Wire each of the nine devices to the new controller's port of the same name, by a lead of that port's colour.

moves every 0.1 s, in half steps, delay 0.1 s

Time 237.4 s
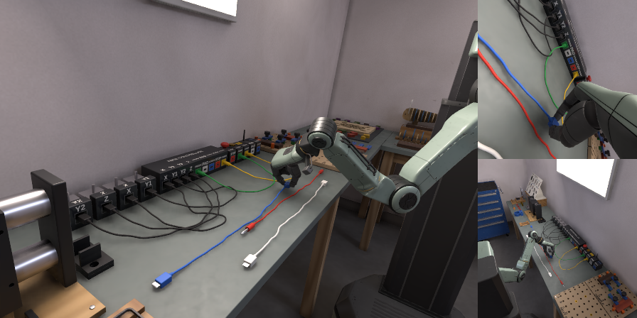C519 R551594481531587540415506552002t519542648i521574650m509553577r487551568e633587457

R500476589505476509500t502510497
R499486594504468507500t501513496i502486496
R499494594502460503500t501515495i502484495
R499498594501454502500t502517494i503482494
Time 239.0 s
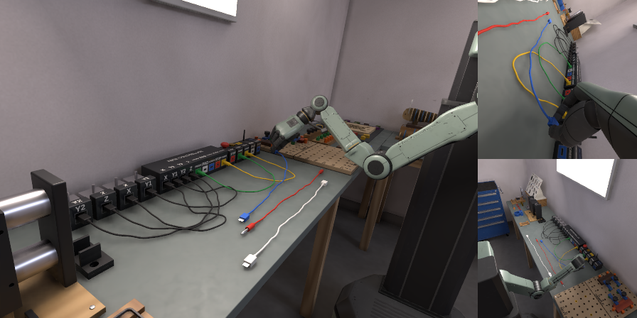C519 R548589558465587536428500430003t520542648i522574650m509554576r487552567e642580512

R495506550500458500500
R490508541500468500500
R481510535500484500500
R474514530
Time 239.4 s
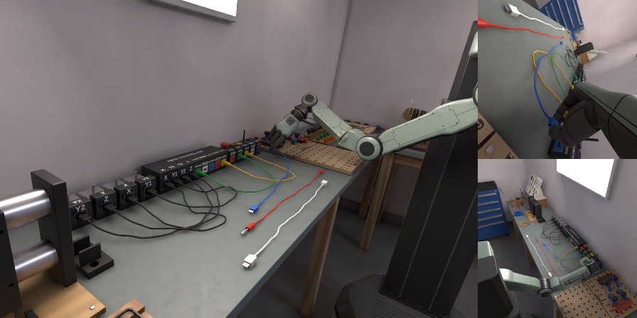C519 R546591569456587523453499412003t520542648i522574650m509554575r487552567e637567525

R471516525
R474514516
R488506507
hold
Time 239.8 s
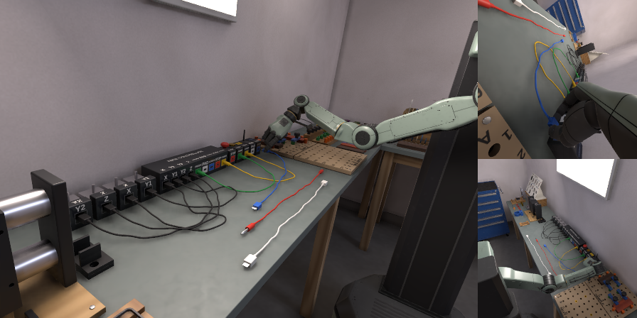C519 R540594574456587522455499411003t520542648i522574650m509554575r487552567e633559529

Rt504515495i502482494
Rt503509498i501489497
R497500499t502508498
R494500501
